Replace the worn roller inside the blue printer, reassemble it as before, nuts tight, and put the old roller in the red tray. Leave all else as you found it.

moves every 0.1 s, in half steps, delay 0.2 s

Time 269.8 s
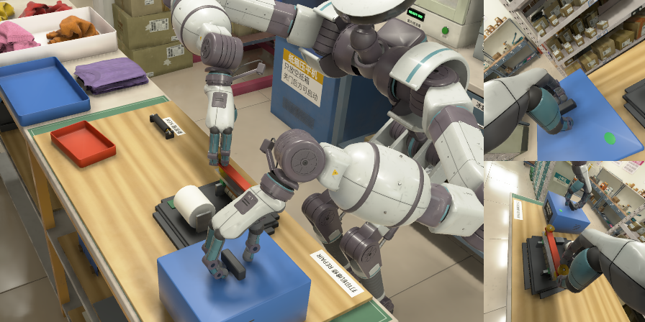C535 R496703551500600500489500401027t522533653i530580655m506581654e464648687 L504703459499600500586501551044t521474653i529410654m506410654e635688479

Rt500499500m500496500
Rt499500500i500498500m500501500
Rt500506499i500495499m500499500
Rt501513497i499491498m500498499
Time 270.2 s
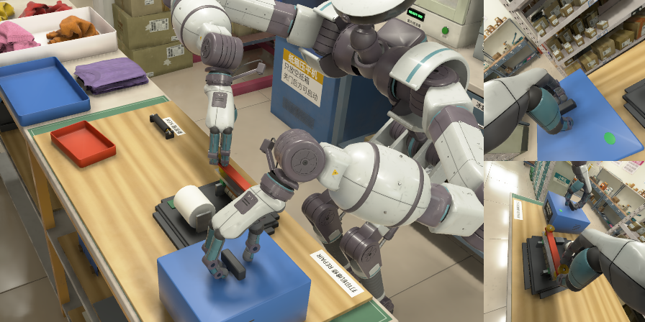C535 R496703551500600500489500401024t522535653i530581655m506577654e464648687 L504703459499600500586501551044t521474653i529410654m506410654e635688479

R500500500t501514496i499491497m500496498
Rt501507498i500494498m500499499
Rt501508498i500493498m500499499
Rt501509498i500492498
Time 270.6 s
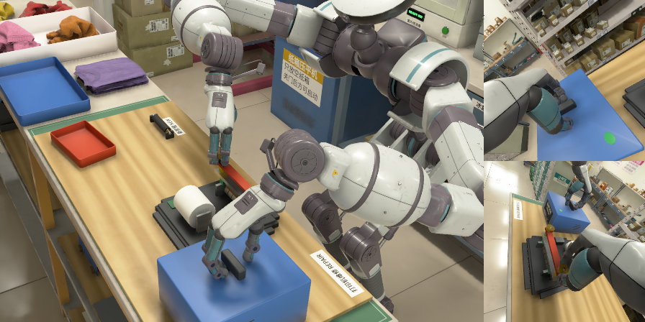C535 R496703551500600500489500401020t521537653i530580655m506576654e464648687 L504703459499600500586501551044t521474653i529410654m506410654e635688479

Rt501510498m501497500
Ri500491498
hold
hold
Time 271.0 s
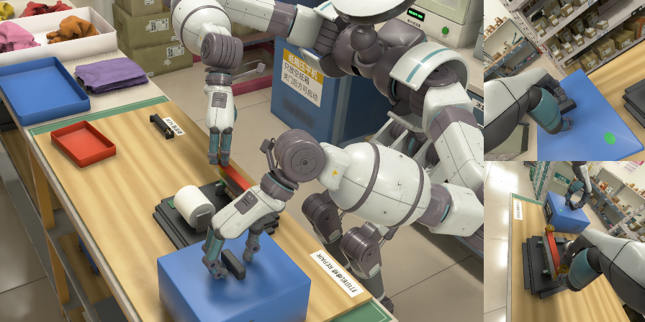C535 R496703551500600500489500401020t521537653i530580655m506576654e464648687 L504703459499600500586501551044t521474653i529410654m506410654e635688479

Rt501511497
Rt501512497m500497498
Ri499491497
hold
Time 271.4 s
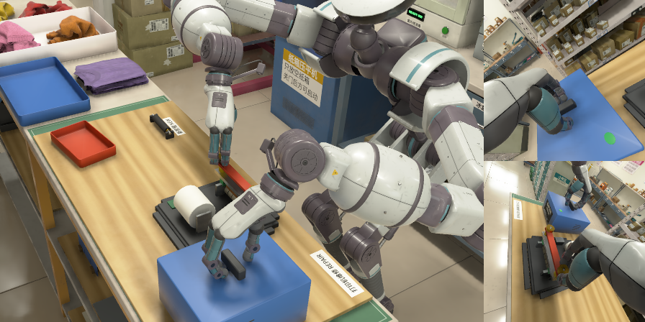C535 R496703551500600500489500401020t521537653i530579655m506576654e464648687 L504703459499600500586501551044t521474653i529410654m506410654e635688479

Rt501513497
Ri500490497
hold
Rt502514496
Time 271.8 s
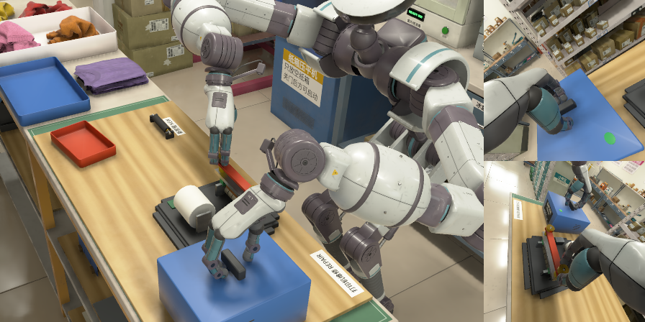C535 R496703551500600500489500401020t521537653i530579654m506576654e464648687 L504703459499600500586501551044t521474653i529410654m506410654e635688479

R500498500
R500494500
R500490500t502514496i499489497
R500488500
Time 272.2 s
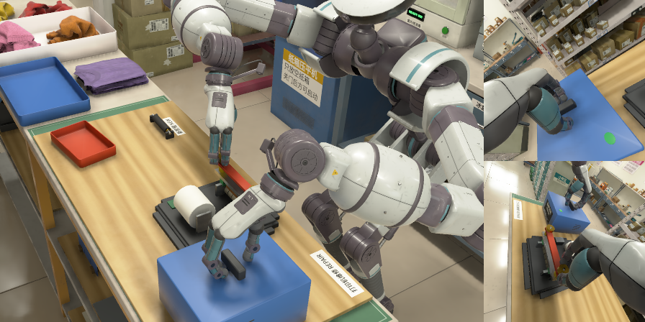C535 R496703551500600500489500401020t522538653i531579654m506576654e464648687 L504703459499600500586501551044t521474653i529410654m506410654e635688479

R500488500
R500490500
R500492500
hold
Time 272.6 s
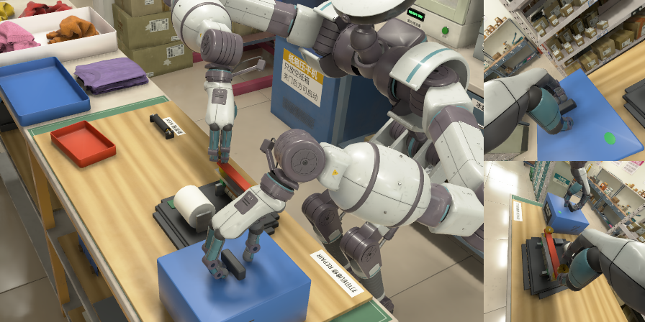C535 R496700551500600500489500401020t522538653i530580655m506576654e464647687 L504703459499600500586501551044t521474653i529410654m506410654e635688479

hold
hold
R495490503500496500500 L500480500
R488482508500492500500 L500460503
R473484517498486499500e498508524 L501450508500506500500
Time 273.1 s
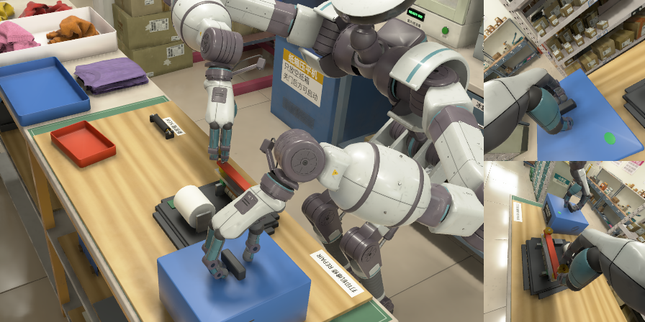C535 R496700551500600500489500401020t522538653i530580655m506576654e464647687 L504703459499600500586501551044t521474653i529410654m506410654e635688479

R460494527498476499500e494524536 L502456517500512500500
R449500536500468500500e492538539 L504472521500516500500
R440500539500464500500e493538538 L504488527500520500500
R438500540501464498500 L507502533501526498500
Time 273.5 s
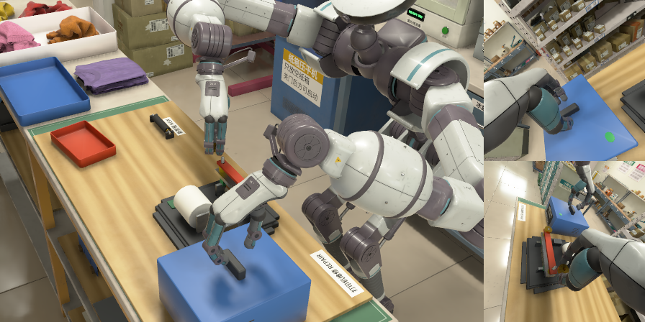C535 R491697555500600499500499400020t522538653i530580655m506576654e463650692 L504694460499600500588501548044t521474653i529410654m506410654e633686479

R439500538501464498500 L509502543500532500500
R439512541501462498500 L510502549500536500500
R438524543500462500500 L510502549501538498500
R435546543500464500500e496544515 L510502549501538498500e510500500
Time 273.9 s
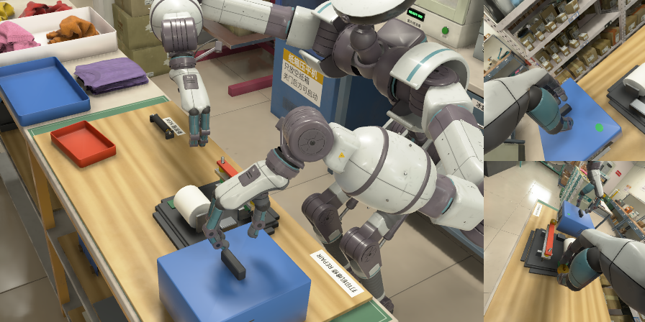C535 R478697563500600500527500404020t522538653i530580655m506576654e462659699 L506692468499600500595501530044t521474653i529410654m506410654e635686479

R438566540503468500500 L508502547501536498500
R444580538503472500500 L510502549503538500500
R450588534502474501500e496550505 L509504550503538500500
R458588528500480500500e498544503 L509502550501538498500
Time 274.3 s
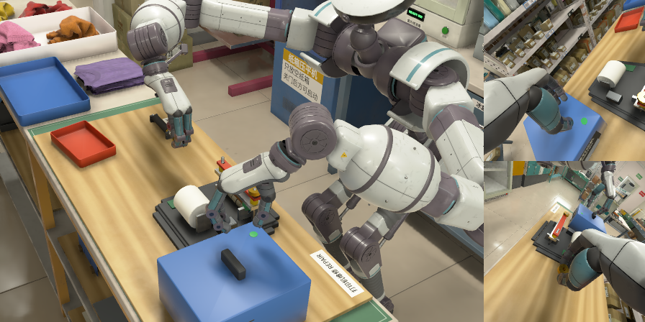C535 R465706572500600499551499414020t522538653i530580655m506576654e461669703 L508693478500600499600500504044t521474653i529410654m506410654e637687479

R467580522500484500500e499538502 L509502550501538498500
R482562513 L510500549501538498500
R495542503 L510502549501538498500
R501520498502500501500 L511502550501538498500
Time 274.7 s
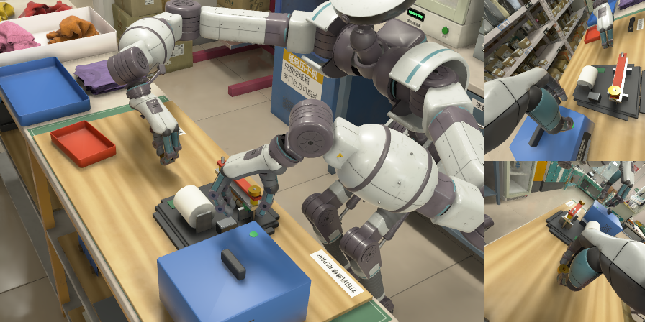C535 R456725579501600499564499423020t522538653i530580655m506576654e460679705 L510693489500600499597500475044t521474653i529410654m506410654e636688479

L511504550503536500500
L510502552503536500500e484502500
L509504556501536498500
L511508570500530500500
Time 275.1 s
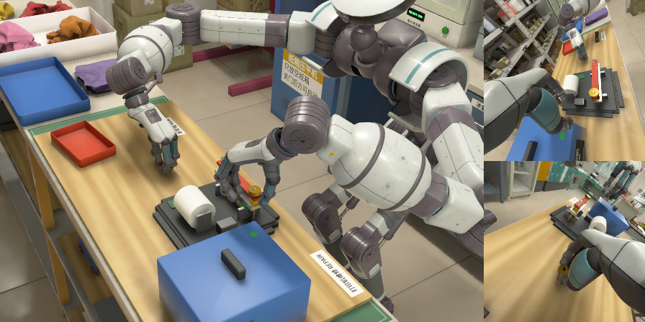C535 R455730579501600500565500424020t522538653i530580655m506576654e460682704 L512693498500600500588500452044t521474653i529410654m506410654e633690479

L514514582500522500500
L515512574501512498500
L512510553
L504506527501502498500
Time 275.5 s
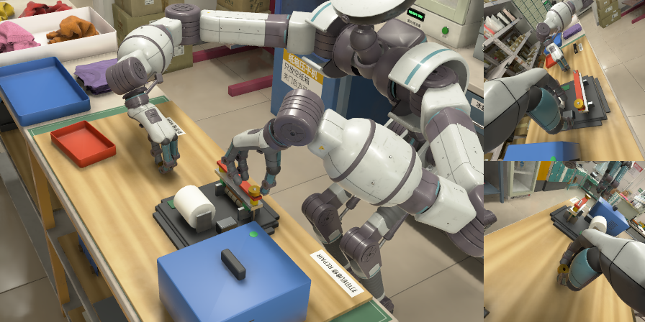C535 R455730579500600500565500424020t522538653i530580655m506576654e460682704 L515695514499600500573500432044t521474653i529410654m506410654e630692479

hold
hold
hold
Rt501511497i500491497m500498499 L500516497
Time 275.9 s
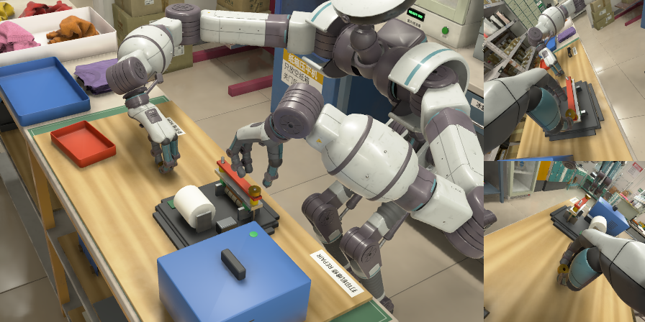C535 R455730579500600500565500424020t522538653i530580655m506576654e460682704 L517696522500600500571500430044t521474653i529410654m506410654e630693479

Rt500504499i500497499m500499500 L499532494
Rt500499500i500501500m500501500 L499540494
L500536497e517508501
Rt500499500i500501500m500501500 L500524500
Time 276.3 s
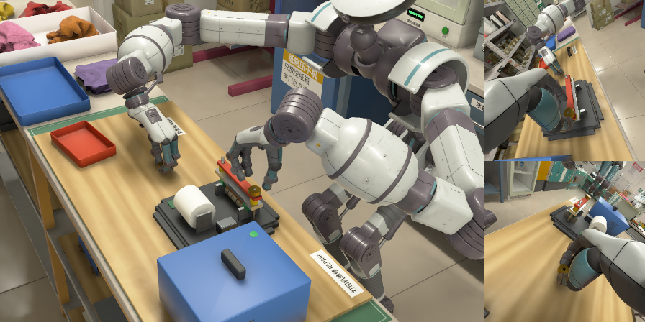C535 R455730579500600500565500424020t522537653i530580654m506576654e460682704 L517700521500600500571500430044t521474653i529410654m506410654e631694479

Ri500501500m500501500
Rt500497500i500503500m500503500
Rt500493500i500507500m500509500
Rt500490500i500511500m500512500
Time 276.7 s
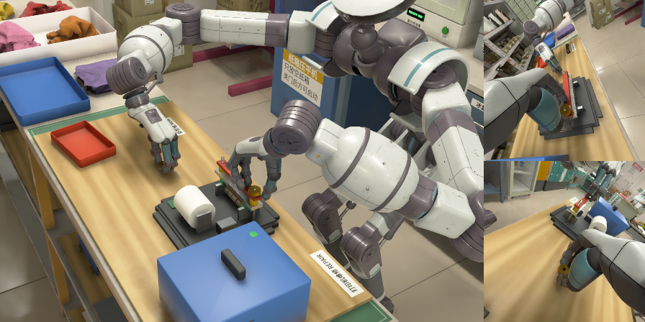C535 R455730579500600500565500424024t522536653i530582655m506577654e460682704 L517705521500600500571500430044t521474653i529410654m506410654e633695480

Ri499511500m500509501 L501502498
Ri499509500m500505501 L501506498
Rt500499500i499504499 L500510500
Ri500498500m500501500 L500510500
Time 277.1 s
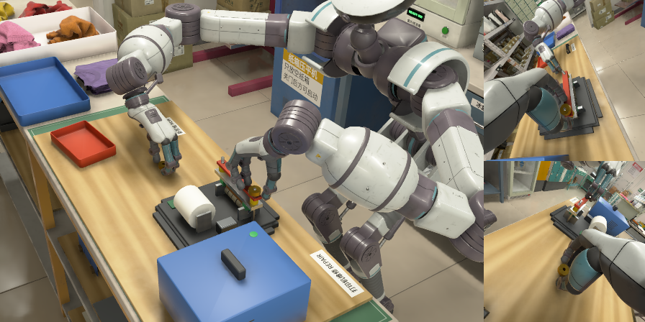C535 R455730579500600500565500424040t521528653i530589655m506587654e460682704 L517705521500600500571500430044t521474653i529410654m506410654e633695480

Ri501495500 L500500500
hold
hold
Ri500499500
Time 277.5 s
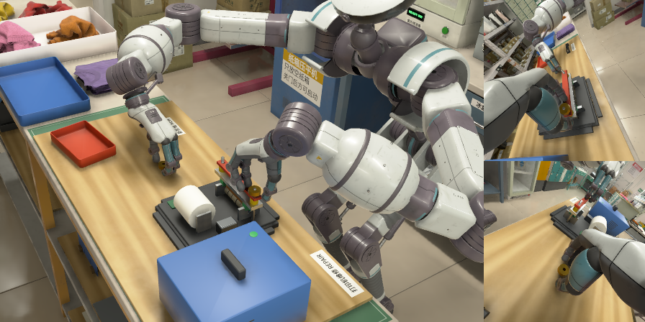C535 R455730579500600500565500424045t521526653i530593654m506590655e460682704 L517706521500600500571500430044t521474653i529410654m506410654e633696480

Li501500500
hold
Lt500501501m500499501
Lt500498500i500503500m500503500
Lt500496500i500504500m500504500
Lt500495500m500505500
L498500499t500496500i500504500m500505500
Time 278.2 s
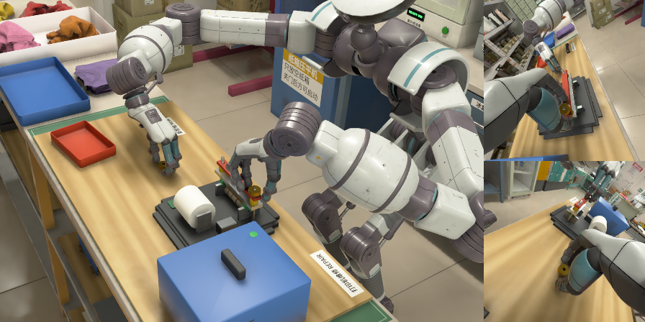C535 R455730579500600500565500424044t521526653i530590654m506590654e460682704 L517706521500600500571500430042t521474653i530411654m506411654e633696480

Lt500497500i500504500m500505500
L500500500t500496500i500504500m500505500
Li500504500m500505500
Lt500496500i500504500m500505500
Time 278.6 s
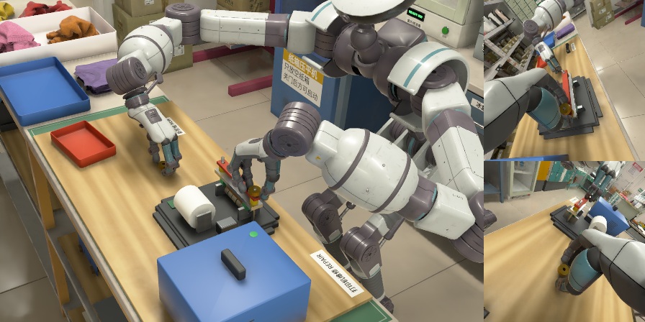C535 R455730579500600500565500424044t521526653i530590654m506590654e460682704 L516706521500600500571500430032t521469653i530416654m506417654e633696480

Lt500496500i500504500m500505500
Lt500496500i500499500m500505500
Lt500496500i500499500m500502500
Lt500492498i499507498m500503499
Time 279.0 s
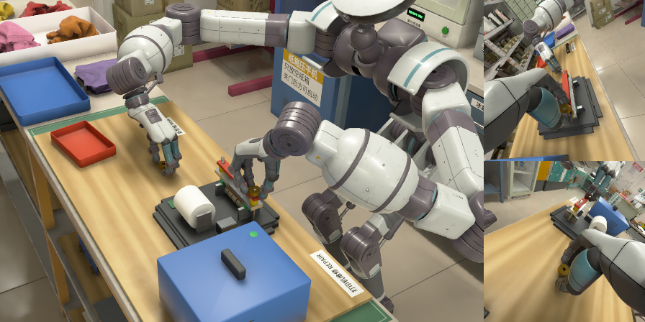C535 R455730579500600500565500424044t521526653i530590654m506590654e460682704 L516706521500600500571500430023t522464653i530419655m506423655e633696480

L500500500500494500500t502477492i499518494m501508496
L500500500500484500500t503469488i499523492m501511495
L501500498499468502500
L500500500499452502500i499522493m501511496
L498500499500434500500t503466486i499525491m501512495
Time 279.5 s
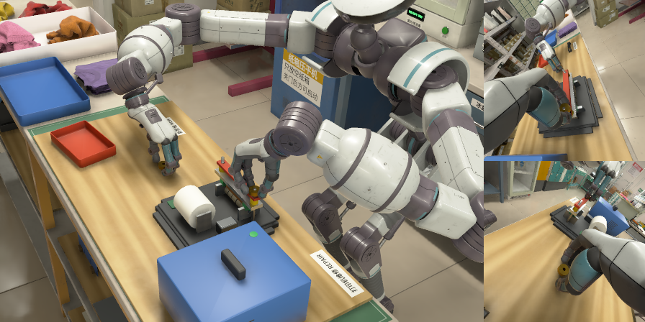C535 R455730579500600500565500424044t521526653i530590654m506590654e460682704 L517706521501600500575500434018t522461652i530421654m506424654e634695480

L500500497500418500500t504462483i499527489m501513494
L500500497499410502500t505458480i499530488m501515493e521478499
L500500497499410502500
L500500497499410502500m501514494
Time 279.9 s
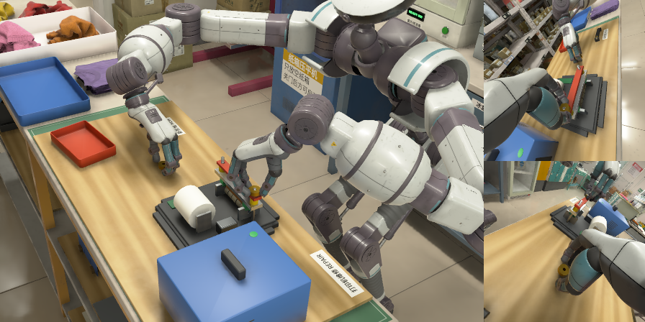C535 R455730579500600500565500424044t521526653i530590654m506590654e460682704 L517706521501600500597499474017t522461653i529421654m506425654e641693479

L500500497499408502500t501458480i504532487
L500500497499408502500e430490501
L498500499498410499500
L498500499498422499500t499458480i498530487m501511494e421474503
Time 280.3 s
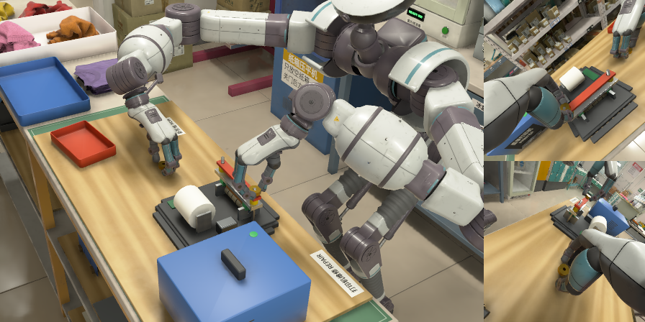C535 R455730579500600500565500424044t521526653i530590654m506590654e460682704 L517706521500600501592500540016t528460652i526420654m505428653e637690479

L497500498498438499500e441452504
L500500497498462499500e463456504
L504498495500484497500
hold
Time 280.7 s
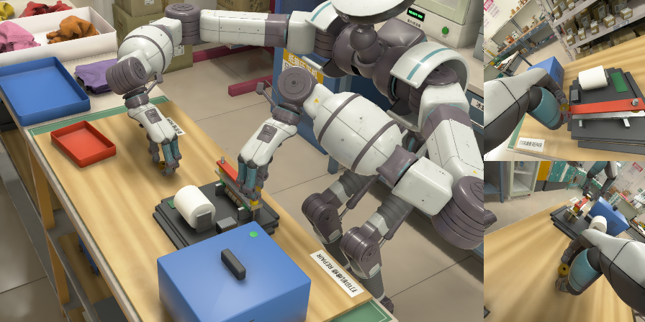C535 R455730579500600500565500424044t521526653i530590654m506590654e460682704 L516706521499600501559500581016t524461653i527421654m505427653e622685480

Lt497458480i505532487m502510496
L501500498500500500500
hold
Lt500458480i497526489m501512494
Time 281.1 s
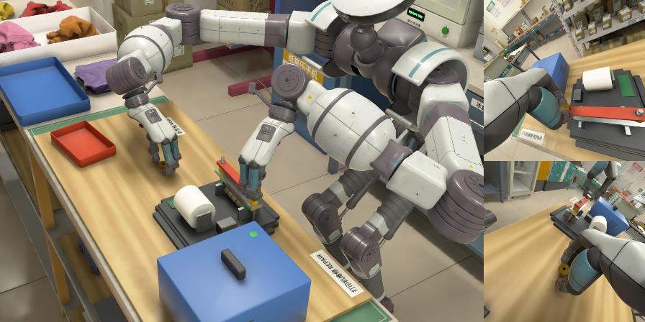C535 R455730579500600500565500424044t521526653i530590654m506590654e460682704 L516706521500600500549500587016t526461653i526421654m505428653e620683480

hold
hold
Lt507459481i495523490m501515493
Lt504472490i497516494m500510496
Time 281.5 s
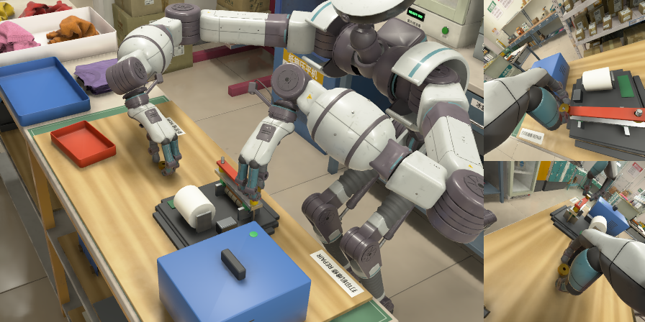C535 R455730579500600500565500424044t521526653i530590654m506590654e460682704 L516706521499600500548500588015t517460652i534425654m506425654e620683480

L504500495501502498500t501493498i500504499m500503499e508490499
L505498494500504497500t499500500i501500500m500499500e511480499
Lt499500500i501500500e512482497
L504500495501504498500t499499499i500499499m500498500e510482500
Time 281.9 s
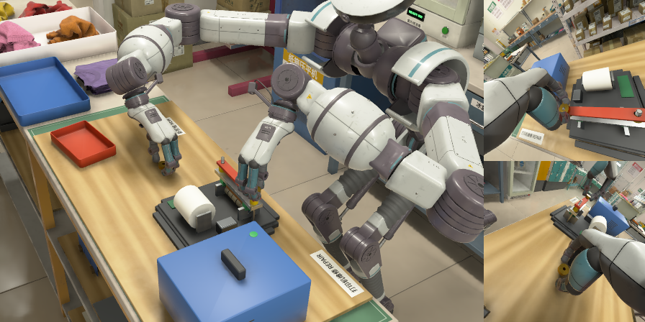C535 R455730579500600500565500424044t521526653i530590654m506590654e460682704 L516706521499600500549500587016t518461652i534424654m505425654e620682480

Lt499499499m500498500e510482500
Lt499501499i500497500m500496500e511482499
L501500498500504500500t500505499i499492500m500492500e510480500
L498498499t502509500i496487500m500490500e508486499
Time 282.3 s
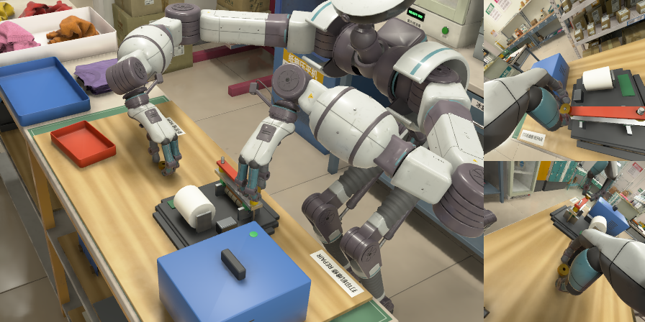C535 R455730579500600500565500424044t521526653i530590654m506590654e460682704 L516706521500600500550500587021t518465653i535422654m506423654e622678480

L494500495t504509500i496490500e503494500
L483500492t503504501i497496501e490494503
L465500495i499501501
L454500494t500498501
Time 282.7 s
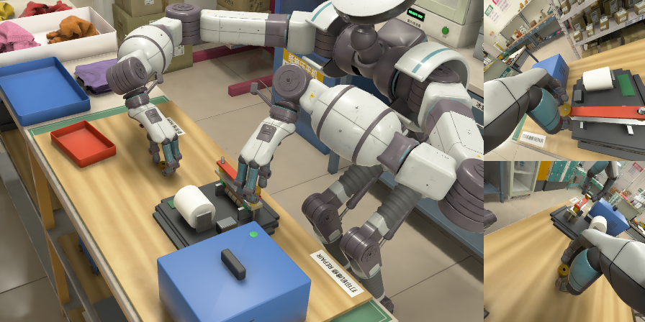C535 R455730579500600500565500424044t521526653i530590654m506590654e460682704 L516705520500600500551500586040t520472652i531411654m506413654e624675479

L457502476t501496500
L474500459t501495500
L500500452t500495500
L525500456
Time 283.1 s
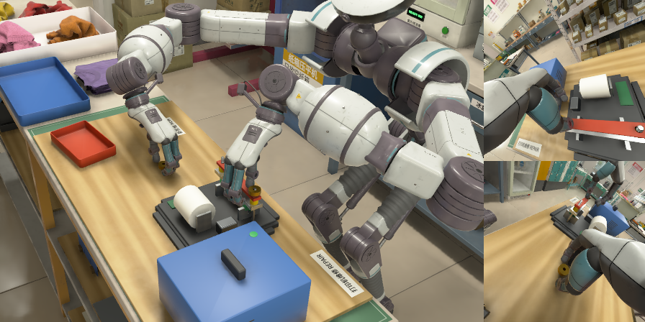C535 R455730579500600500565500424044t521526653i530590654m506590654e460682704 L508705518500600500552500586043t522475653i530411655m506412654e618675480

L544500474
L551502497t496502500e552496496
L544502522
L528500542t498506500
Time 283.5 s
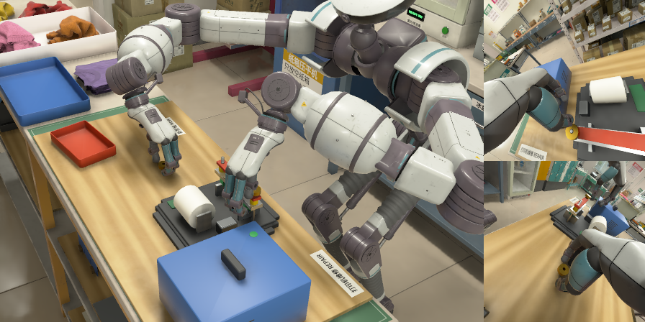C535 R455730579500600500565500424044t522526653i530590654m506590654e460682704 L511705509500600500551500586035t524467653i530411655m506412654e625676479

L501500550t500507500
L477500545
L458500528t503503501
L451500504t504500501
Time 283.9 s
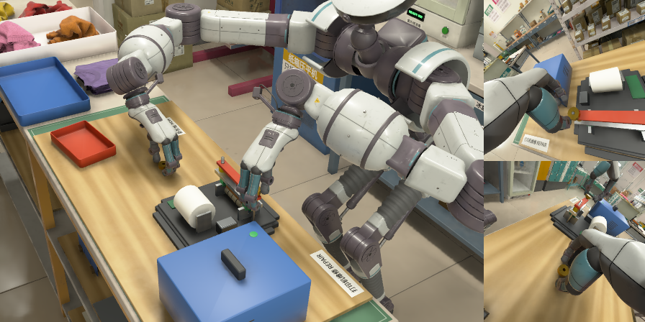C535 R455730579500600500565500424044t522526653i530590654m506590654e460682704 L517705516500600500552501586040t517472653i530412655m506412654e627676479

L459500478t504498500e478498503
L476500460t503496500e503494500
L500500452t501495500
L524500457t499495500
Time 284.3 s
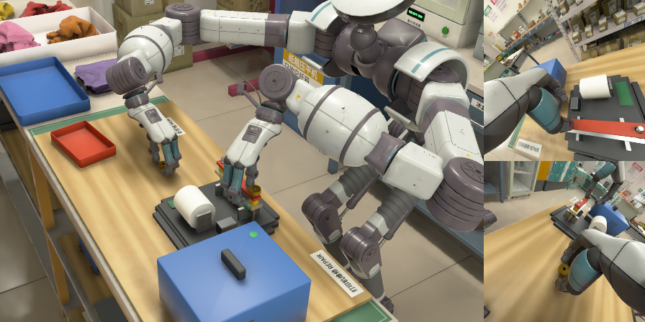C535 R455730579500600500565500424044t522526653i530590654m506590654e460682705 L508705518500600500552500586045t522477654i530412655m506412654e618675480

L544500474t495497499
L551500497t494501499
L545502523t494505500
L530502542t496507501
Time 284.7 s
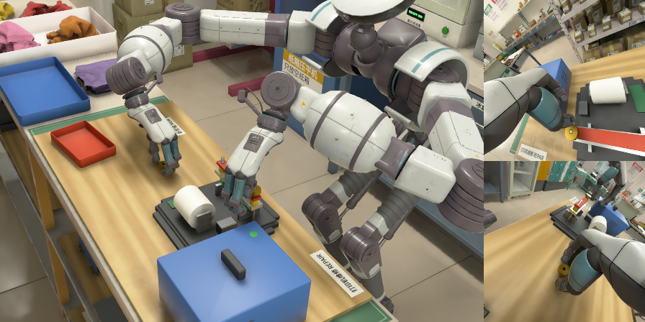C535 R455730579500600500565500424044t522526653i530590654m506590654e460682704 L511705509500600500551500586035t526467653i530412655m506412654e625675479

L503502551t499507501
L478500547t501506501e456492503
L458500528t503503501e447490506
L451500504t504500500e455494505
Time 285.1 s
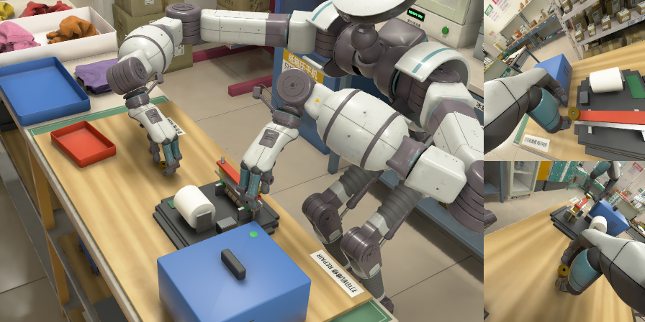C535 R455730579500600500565500424044t522526653i530590654m506590654e460682704 L517705516500600500552501586040t517472653i530412655m506412654e627676479

L459500478t504497500
L476500460
L500500452t501495500
L525500456
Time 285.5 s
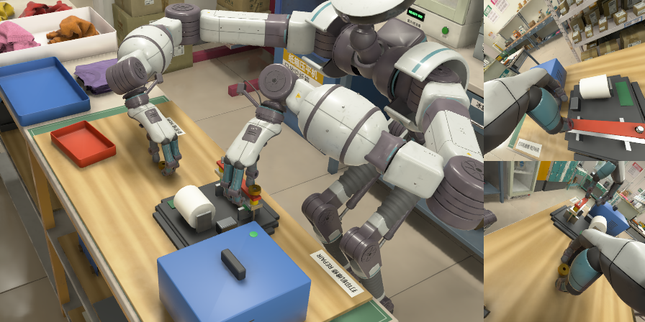C535 R455730579500600500565500424044t522526653i530590654m506590654e460682704 L508705518501600500552500586045t522477654i530412655m506412654e618675480

L545500472t495497499
L552502498t494500500
L547502525t494504500e535496497
L529502544t497507501e507492501
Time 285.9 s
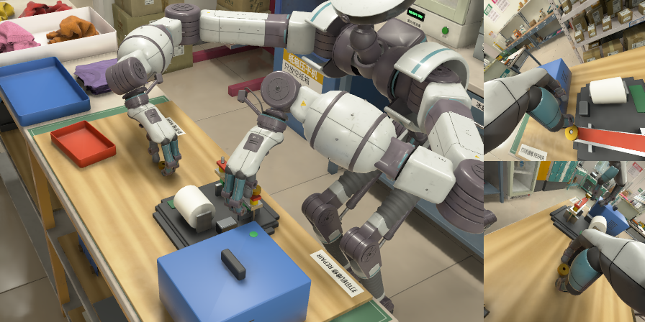C535 R455730579500600500565500424044t522526653i530590654m506590654e460682704 L511705509500600500551500586035t525467653i530412655m506412654e625676479

L501500550t499507501e475494503
L485500544t501506501e462496503
L484500526t503503500
Lt504500500
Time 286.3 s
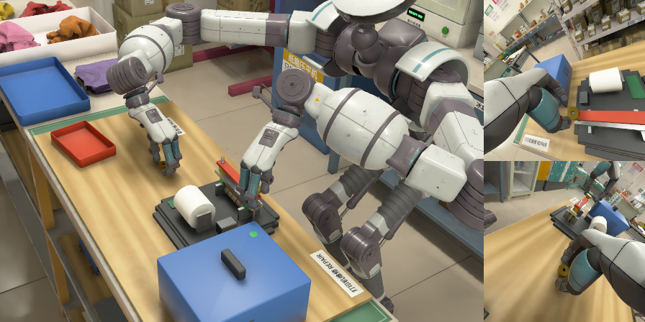C535 R455730579500600500565500424044t522526653i530590654m506590654e460682704 L517705516500600500552501586040t517472653i530412655m506412654e627675479

L502502501
Lt502498500
Lt501497500
hold
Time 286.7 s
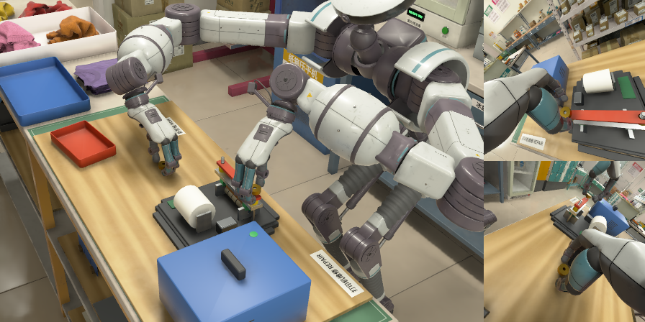C535 R455730579500600500565500424044t522526653i530590654m506590654e460682704 L515705519500600500552500586043t521475653i530412655m506412654e623675480

L484498500
L464498500
L456500485t500497500
L462500467t500496499
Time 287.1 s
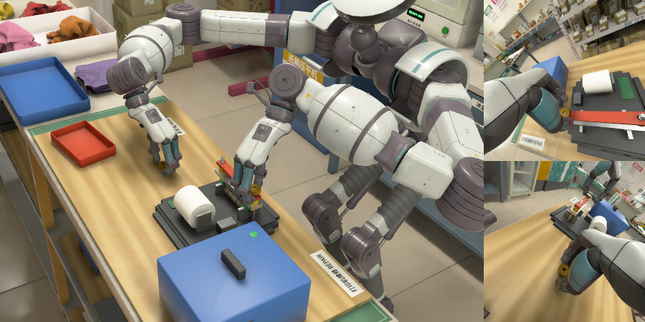C535 R455730579500600500565500424044t522526653i530590654m506590654e460682704 L514705519500600500552500586042t521474654i530412655m506412654e622675480

L488500454t499496499
L513500452t498497499e541500494
L536500465e553496494
L548500485t497502500
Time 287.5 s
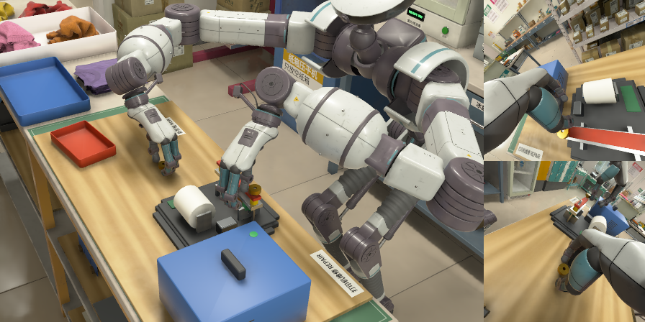C535 R455730579500600500565500424044t522526653i530590654m506590654e460682705 L507705513500600500552500586037t524470653i530412655m506412654e618675480

L547500512t498505501
L537500534t499506501
L514500547t500506501
L490500548
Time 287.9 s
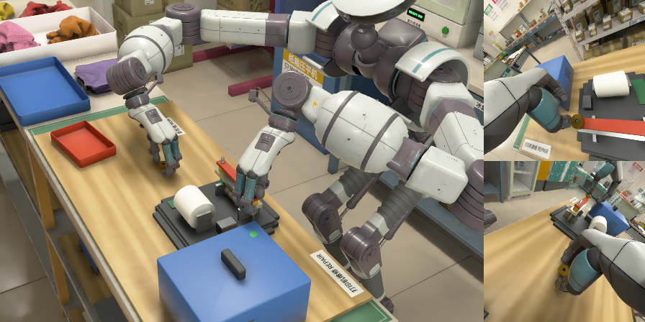C535 R455730579500600500565500424044t522526653i530590654m506590654e460682704 L516705511500600500552500586037t520469653i530412655m506412654e628675479

L486498540
L498496529t502500500
L506496515t502499500
Lt501498500
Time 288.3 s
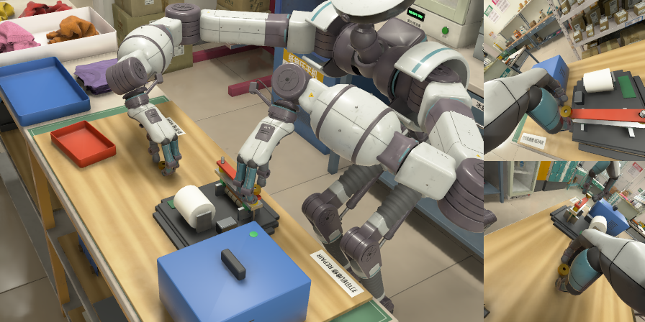C535 R455730579500600500565500424044t522526653i530590654m506590654e460682704 L515705519500600500552500586042t520474653i530412655m506412654e624675479

hold
hold
hold
hold
